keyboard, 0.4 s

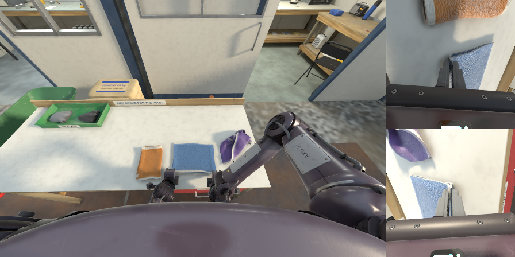R 119 747 215, 4 74 67, -3 67 -74, 5. L -113 749 228, 3 74 67, 3 -67 74, 4. Base. Head 0 54. Camera 1595, 0 81 58, 100 0 0

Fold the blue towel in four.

R> a1 f1 z17 L> r5 s3 z18
